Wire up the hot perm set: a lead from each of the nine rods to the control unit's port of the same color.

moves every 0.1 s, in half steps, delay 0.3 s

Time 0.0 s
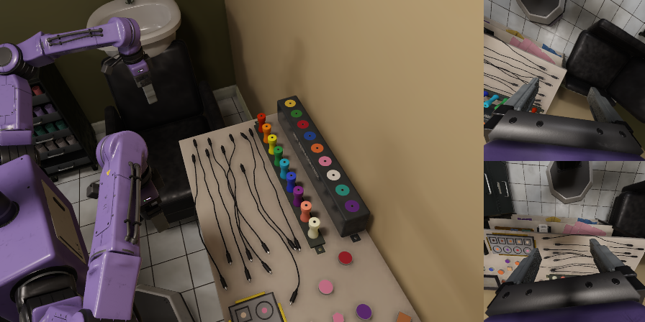C550 R430676363500600500449500586094e439626280 L405679480500600500449500586094e322635471

hold
B505500504
B516500516
B532501531
L506506508 B546502545
L507508512 B555503552
B558503555
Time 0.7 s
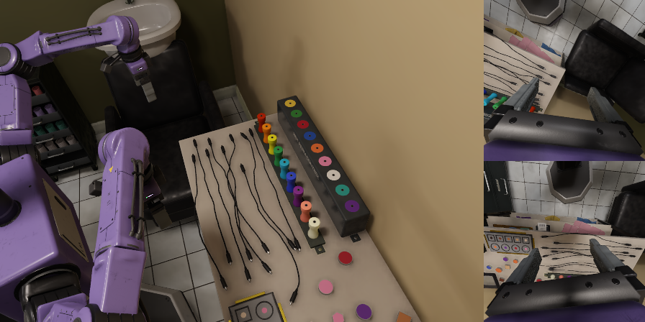C550 R434675369500600500446500584094e447626287 L403678484500600501445500584094e322635473

R499500504 B556503552
B548502545
B535501533
B520501518
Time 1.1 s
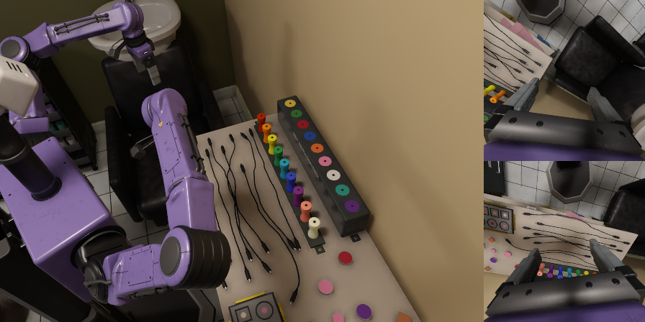C550 R449676395499600500435500576094e468626310 L402680506500600500434500575094e322635480

R496498491 L498496491 B506500502
B500500484
L498494491 B499500465
R502498494 L505498497 B500500449
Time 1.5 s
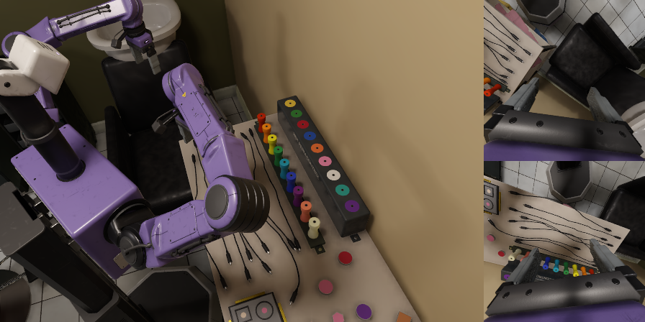C550 R455676412500600499428500570094e484626332 L399680518500600500428500570094e321635486

L510502503 B500500439
B500500434
B500500434
L497498495 B500500439
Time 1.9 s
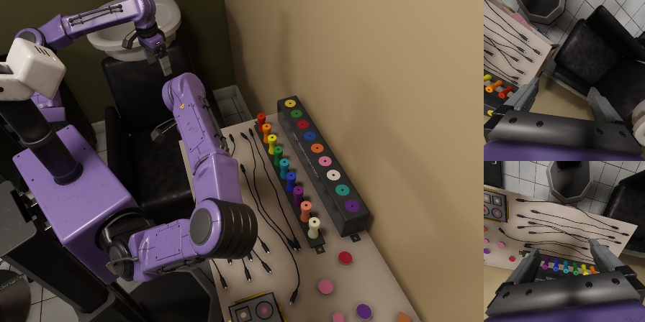C550 R459676399500600500438500579094e478626317 L418680512500600500438500579094e337635492

L497498497 B500500450
B500500466
B500500484
R499500504 L496500505
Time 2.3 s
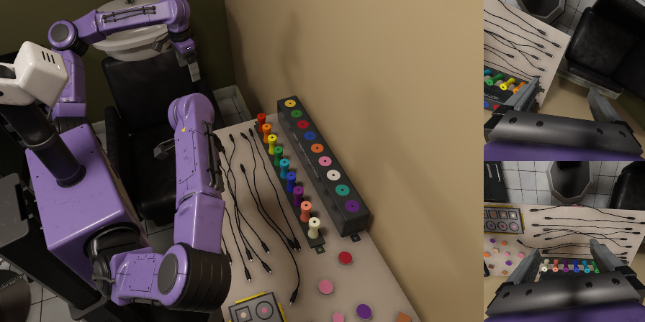C550 R462676384500600500452500588094e469626303 L440679502500600500452500588094e355634495

R497500503
hold
hold
hold
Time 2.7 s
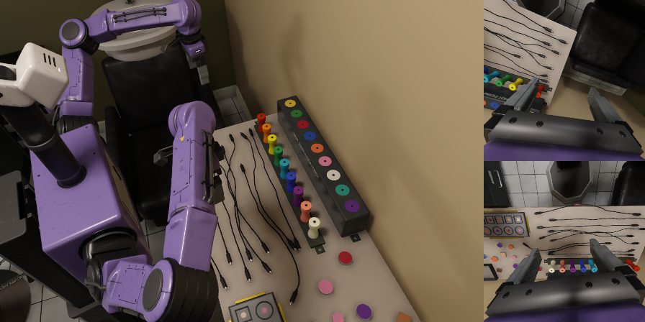C550 R463676380500600500456500590094e464626297 L446680499500600500456500590094e363634496

hold
hold
hold
Le499492496
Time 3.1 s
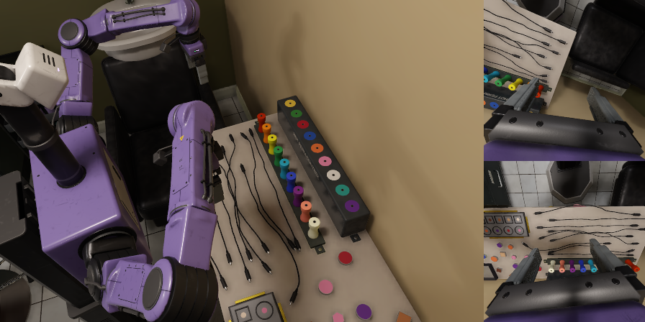C550 R463676381500600500456500590094e464626297 L446679499500600500456500590094e363635496

Le499472481
L501500498e499452466
Le501438452
Le503430443
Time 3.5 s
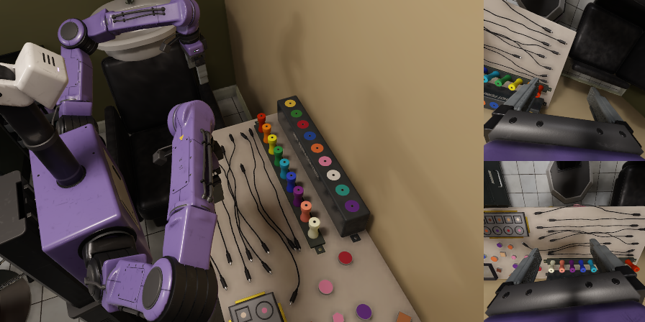C550 R462676381500600500456500590094e464626297 L446679500500600500456500590094e363634496

Le508428434
Le512430428
Le518432422
R501500498500500500460 L502498501499500498460e522438421
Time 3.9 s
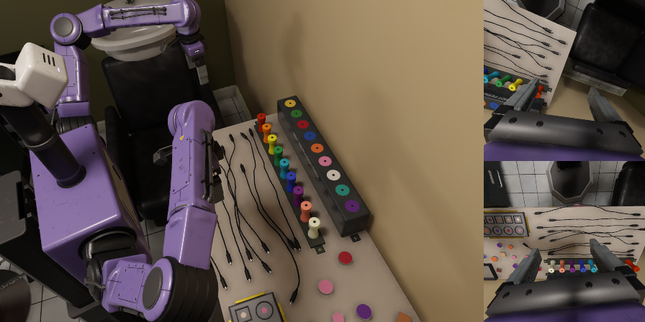C550 R462676381500600500456500590094e464626297 L446680499500600500456500590094e363626490

R508508492497510497460 L516496481487498488460e514462450
R522520481493520494460 L537494456467498476460
R530530475490532491469 L559488431452498464470
R535534472489538489500 L574480413442498455500
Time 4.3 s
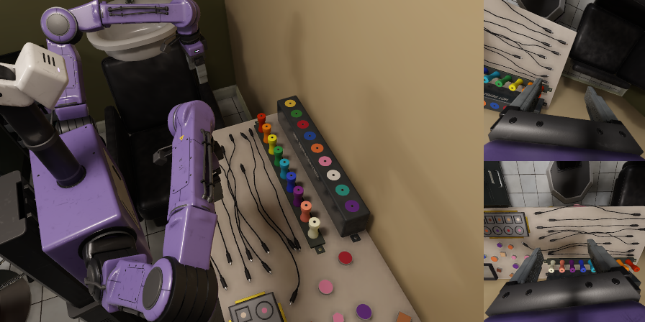C550 R462676381500600500456500590070e464626297 L446680499500600499456501590067e365615479

R535534470487542486500 L584468401439498450500
R536534467485544486500 L590458392438498447500
R539536463486546484500 L596446386440496446500
R540538461484550483500 L601438383440494446500
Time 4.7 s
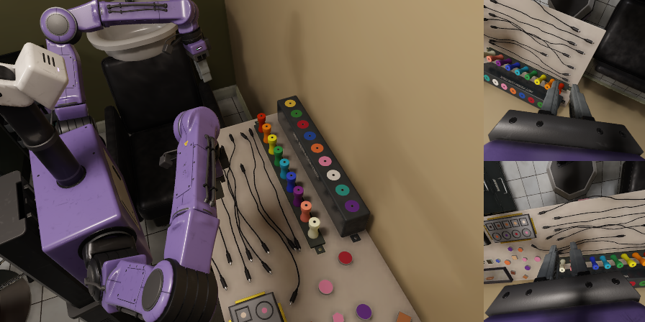C550 R467680377504600494471507596024e464626296 L455678489519595476458530586024e364616479

R542542460484554483500 L607434382442490447500
R545544457482556483500 L613434384444484447500
R548548455480560482500 L620440388450476449500
R549550451479564480500 L626450392455468452500
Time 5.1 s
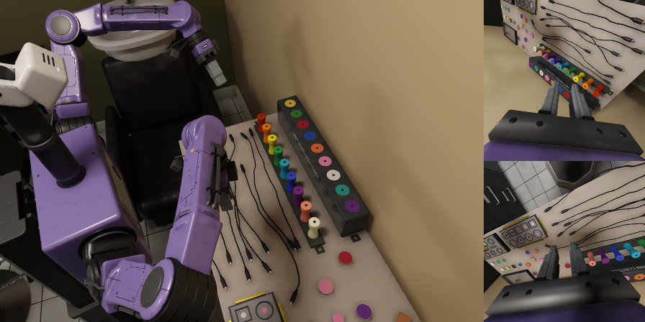C550 R473686371510598485497516599024e464626296 L470670471544574449470565570024e363622486

R552552448479568478500 L633468402466458459500
R552554446477570477500 L636488415474450466500
R552556446477572477500 L637514432486442475500
R552556446477572477500 L633534446495436482500
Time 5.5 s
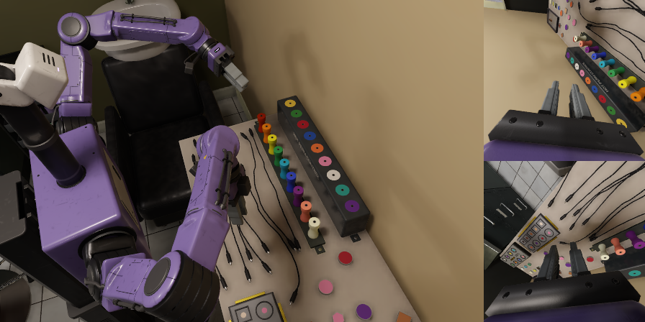C550 R480694364512595471531525592024e465626298 L489661454567545441483587547024e368627490

R550556447477570477500 L622556463505430491500
R547556449479568478500 L605570479511426499500
R544554452479566478500 L582582496516424509500
R541550455481562480500 L559590510520424516500
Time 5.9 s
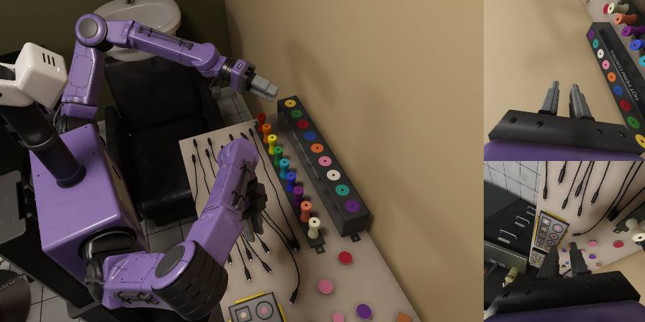C550 R489702356508589455567529569024e467627302 L511663444587531462483592535024e382627487

R538548459483560481500 L533596522523426523500
R535546462482556483500 L510598532522428527500e568480299
R532544465484552483500 L485600537522430533500e559508355
R529542469484550483500 L465604538520432539500e554530411
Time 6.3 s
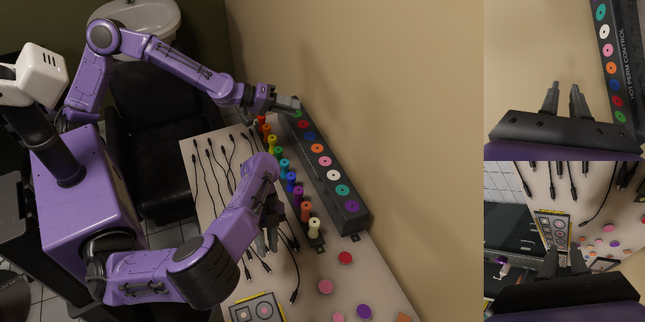C550 R496711349500583444589526537024e472630306 L524676443593538500464588532024e399620467

R526540472484548483500 L441612533516436546500e552540461
R526540474485546486500 L422616528514440554500e550546485
R524540473485544486500 L405614521511442559500e546548498
R523540475487542486500 L392610514508444560500e544550500
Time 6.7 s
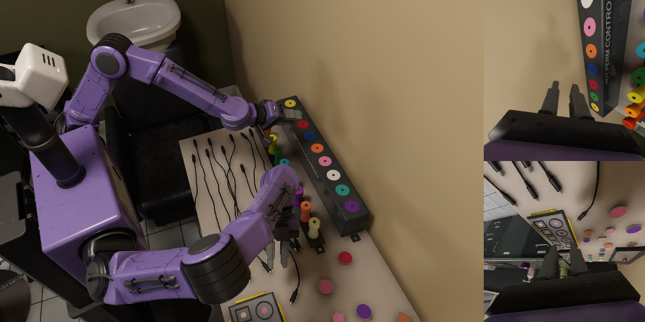C550 R501718343490578438598519508024e476634310 L523692449578550538440576524024e409618442

R521540477487542486500 L381604504506448562500e543552504
R520540479487540486500 L371598500505450564500e541554509
R520542481487540488500 L367594492503452565500e542560512
R520548481489538489500 L365594485500454566500e542566512
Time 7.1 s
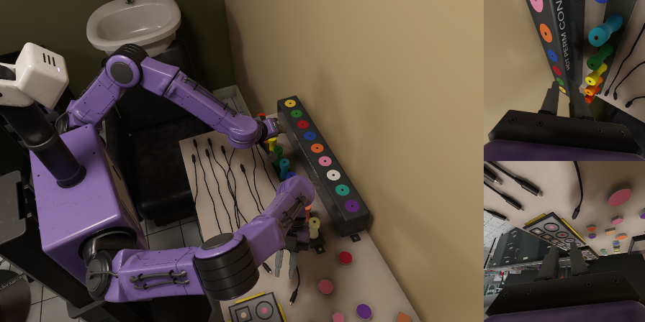C550 R505724339480574436598511483024e479639312 L509709453545565561416554505024e416625440

R519554483490530491500 L381598479500462560500e545578517
R517560482493520494500 L402604479500472552500e544584512
R514558487 L430598485499482539500e540584511
R508550492 L453586491501488527500e530574511
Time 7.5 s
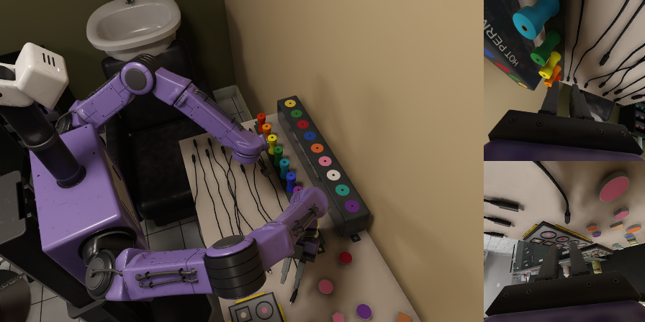C550 R508731336471571436592503462024e482645314 L488724452505573568404522483024e422634442

R505534495 L472562496e520556510
R501520498501500498500 L484538498
hold
hold
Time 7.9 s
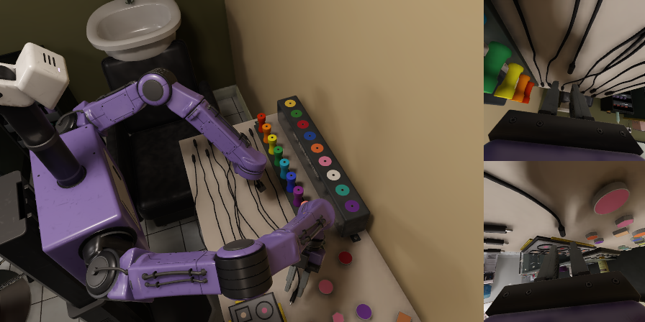C550 R510740334468570436590501456024e485651316 L478738450482571568404502473024e429646444

hold
R500500500
hold
hold
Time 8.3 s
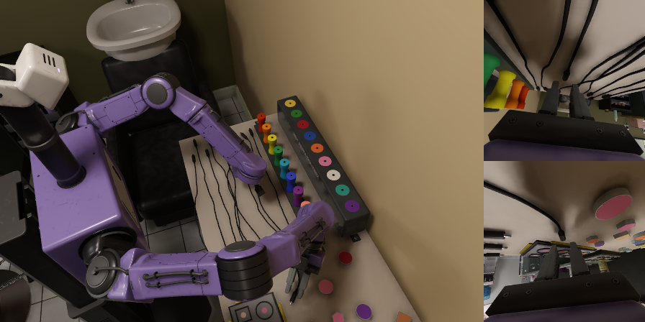C550 R510742334469571436590500456024e486653316 L476742450480571568404500472024e430650445

R498510499500502500500 L500510500500498500500
R496520499 L500520500500496500500
R496528499 L500528500
R498530499500502500500 L502528501
R500526500 L501526502
R500520500 L499520502
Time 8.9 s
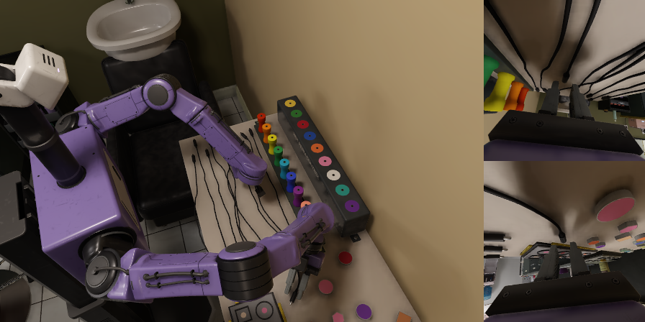C550 R510743334468570437589500455024e486654316 L476743450479571568404500471024e430651445

R500512500 L500514500
hold
hold
L498502499
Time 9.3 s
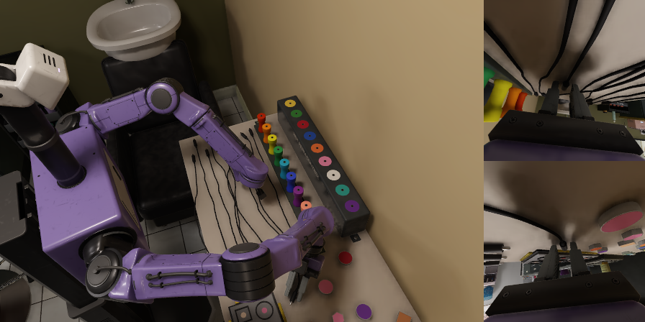C550 R510747334468570437589500454024e487657316 L476747450479571568405500470024e431655444

hold
hold
R500500500500500500476 L500502500499500502477
hold
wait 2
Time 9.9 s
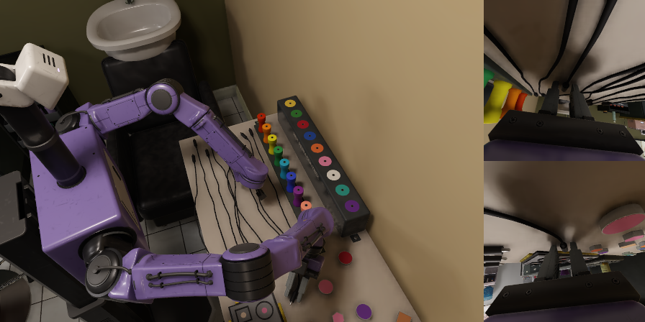C550 R510748334468570437589500454024e487657316 L476748450479571568405500470024e432655444

hold
hold
R501478502503500497500 L502474499497498495500
R503456505508502492500 L507448496492494492500
R505434512519508483500 L517420490481484478500
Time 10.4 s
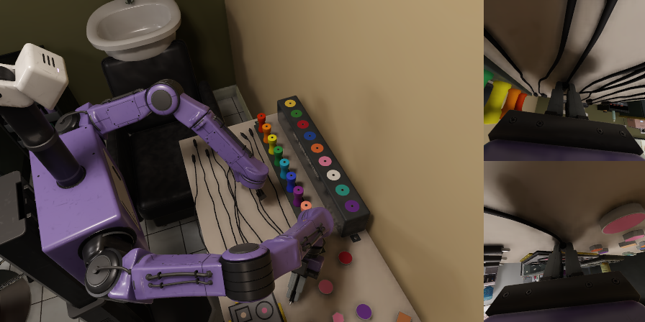C550 R510748334468570437589500454011e487657316 L476748450478570568405500470011e432656444

R505424520531512471500 L526408482472476467500
R509420527541516464500 L540406476462470456500
R514422533545516458500 L550410468459466453500
R520424541547518457500 L563416466458464451500
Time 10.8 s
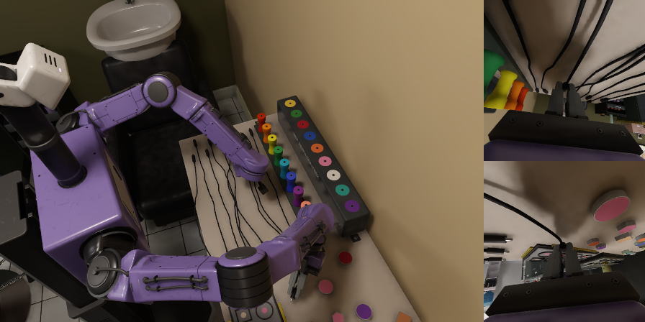C550 R510741335470576442588498452011e485653313 L478740449480575563406504466011e430651447

R524426546547518457500 L571422462456464450500
R527426551547518457500 L579428462456466448500
R530428556547518457500 L584432459456466448500
R533430561545518457500 L588438458456466448500
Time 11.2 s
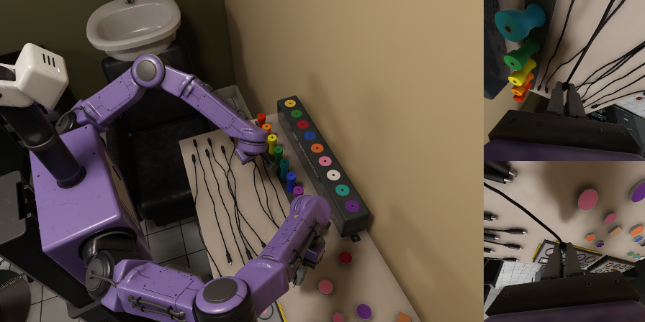C550 R513728341487594467581491442011e477648293 L487725443494592540419518445011e423642459

R534434565545518457500 L593442455456464450500
R536440570547516457500 L598448455456464450500
R539442575548516455500 L602452454456464448500
R541448578548516455500 L605458452456466448500
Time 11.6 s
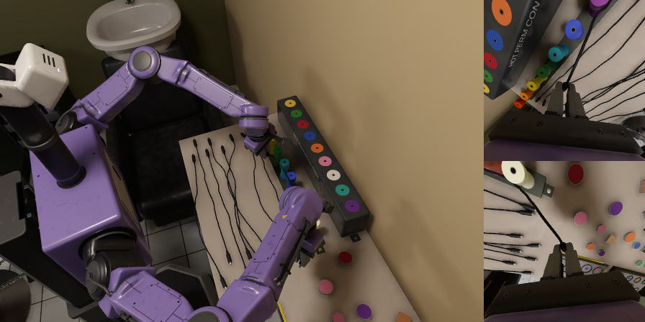C550 R517718349505599489574489433011e472650285 L499716437512597520434523428011e420642464

R542454582548518455500 L607464451456466448500
R541466584548518455500 L609470451456466448500
R540480586548518455500 L611480452456466448500
R535504584547516457500 L615490453458466449500
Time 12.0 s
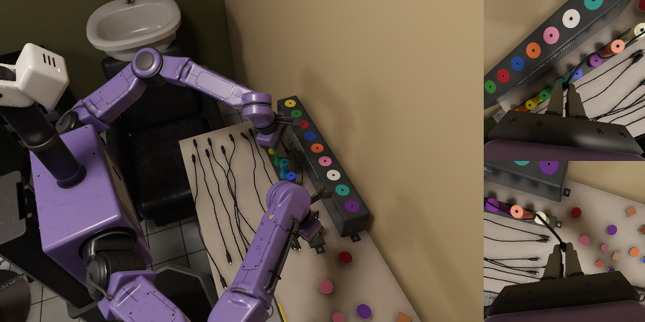C550 R523709360529595512565490424011e469653279 L515708430536593503456520412011e421646467

R526528578542514462500 L615504451461470454500
R510554561533508472500 L606526455472478465500
R498570539 L592546461
R490572520 L566558473
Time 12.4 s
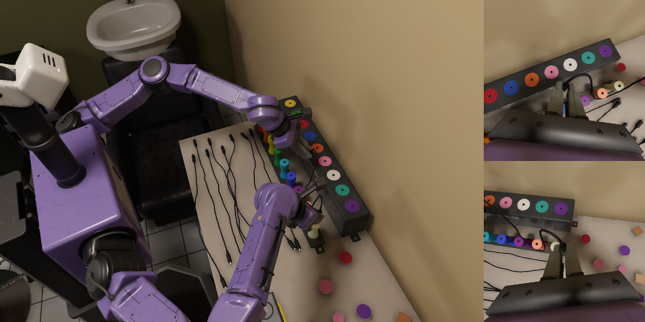C550 R530707375554578531554497416011e471656279 L535705422563578491479505402011e425655465

R488562507 L542558483
R489542501 L522544489
R492524500 L509528496
L502514499
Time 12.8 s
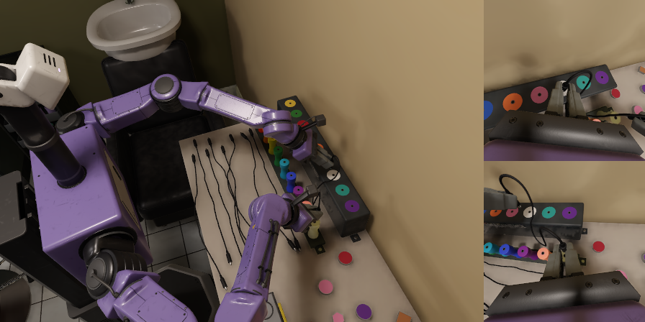C550 R530718380560571537552500415011e473660281 L547712418569571489485500401011e431665455

L501506498500500500500
hold
hold
hold
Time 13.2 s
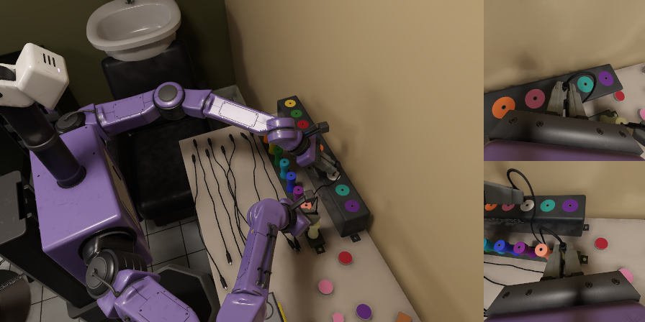C550 R529721380560571537552500415011e473660281 L548715417570571490485500401011e432667453

hold
R499506502 L499504502498500499500
R499512502 L501510504494500500500
R499522502 L501520504
R501528502499500502500 L501526504497500503500
R502528501 L501528502
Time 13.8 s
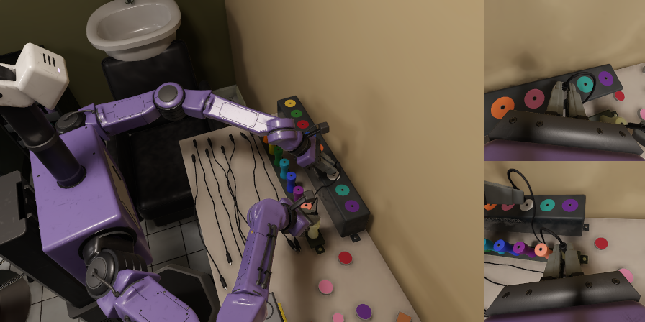C550 R529721380560571537552500415011e473661281 L548716417570571489485500401011e432667453

R502524501499500504500 L502528501
R504524499 L504532501
R504526499496500505500 L506532502500500506500
R504526499 L506534502
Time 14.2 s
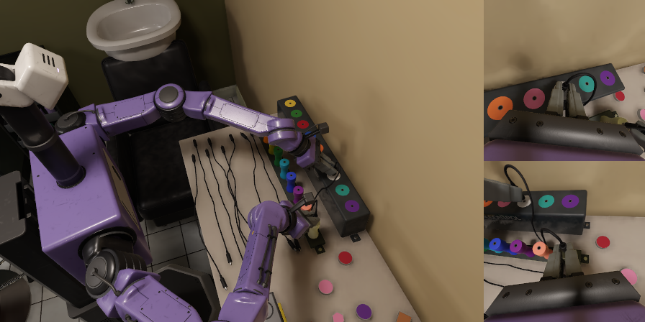C550 R529724380560571537552500415011e474661282 L548718418570570488485498401011e432669453

hold
R504518499 L504528501500500506500
R502514499499502504500 L502522501501500504500
R502510499 L502518501
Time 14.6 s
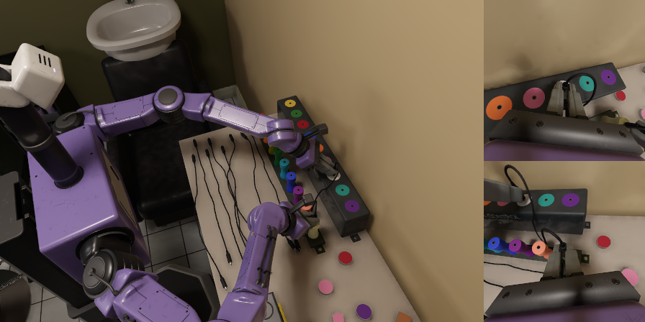C550 R529725380560571537552500415011e475661283 L548718418570570488485498401011e432670452

R502508499499500502500 L502516501499500504500
R502506499 L502514501
hold
hold
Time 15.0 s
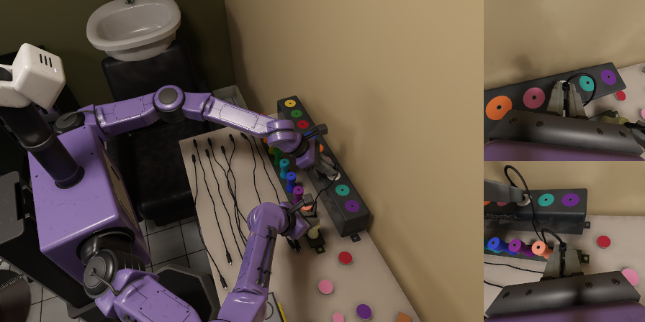C550 R529725380561570537552500415011e475662282 L548719418570570487485498401011e432670454

L502514501501498502500
hold
hold
hold
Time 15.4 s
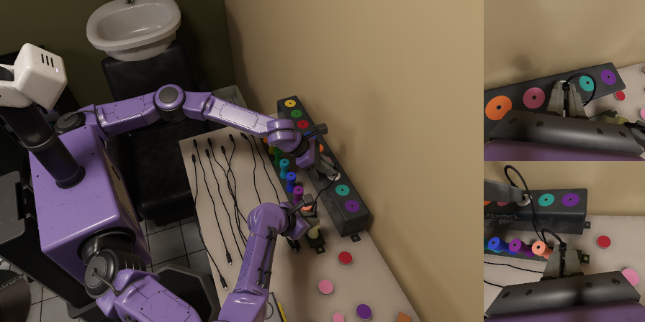C550 R529725380560570537553500415011e474662282 L548719418570570487484497401011e432670454

hold
R504514499497502503500 L504520501504500507500
R506524500496502507500 L506526502507500512500
R509536498495502509500 L508540502506500516500
R511550499495500511500 L510556503506500516500
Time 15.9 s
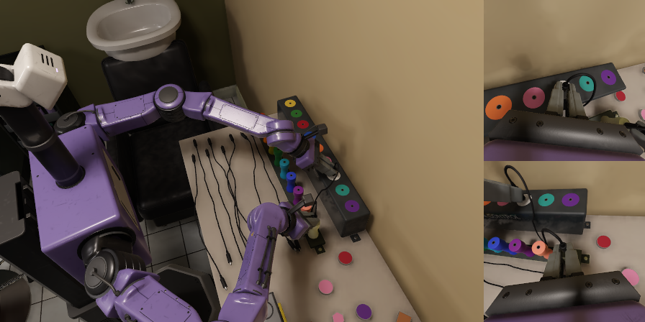C550 R529725380560570537553500415011e474662282 L548719418571570487485497401011e432670454

R513556497494500513500 L511564505504500516500
R513556497492500512500 L511566505502500515500
R513554497 L511562505
hold
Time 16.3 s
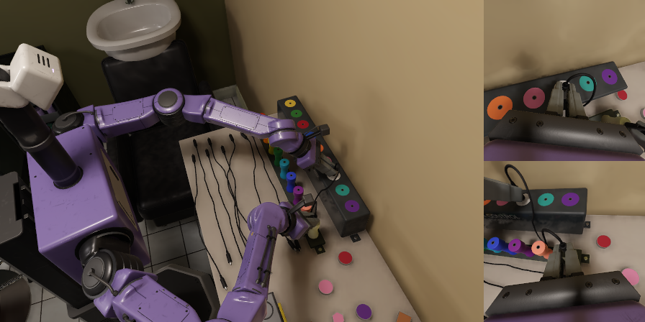C550 R529726380560571537552500415011e475662283 L548719417568572489485499401011e433671449

R513554497494502515500
R513552497 L511560505
R511540499495502511500 L509548505501498511500
R507524498498502508500 L506532502502498507500
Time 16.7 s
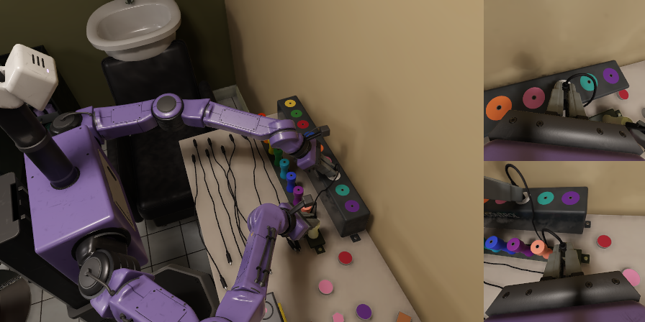C550 R529726380561570537553499415011e476662284 L548720418568572489484500401011e433673447

R502508499499502504500 L502516501501498502500
R500496500499502502500 L498502499500500500500
R500492500500502500500 L498498499
hold
hold
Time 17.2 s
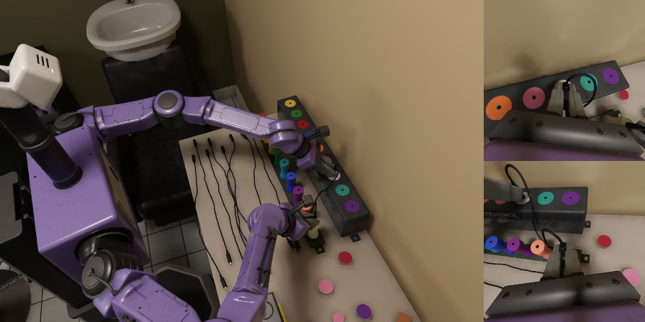C550 R529726380561570537553500415011e475662283 L548720418569572489485500401011e433671450

hold
hold
hold
R498494499501500498510 L498500499500500500527
